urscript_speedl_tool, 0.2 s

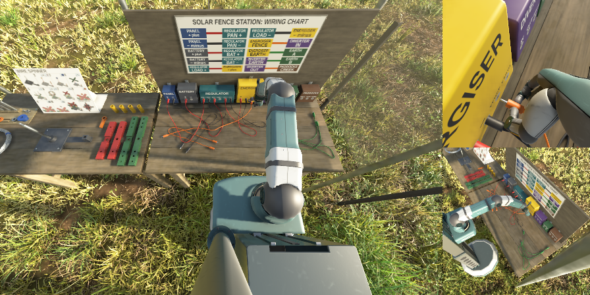R 215 830 768, -55 72 43, 79 62 -2, 2, tips 18 34 106, 19 57 108, 6 46 61. Base. Head 0 64. Camera 896, 0 90 44, 100 0 0

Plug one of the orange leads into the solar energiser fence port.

speedl(in_tool([0.021, 0.003, 0.016, -0.03, -0.05, 0.10]), a=5)
rq_move(255)
set_thumb([0.000, 0.000, 0.000])
set_index([0.000, 0.000, 0.000])
set_middle([0.000, -0.003, 0.005])
set_base([0.000, 0.000, 0.00])
set_head([0.00, 0.00])
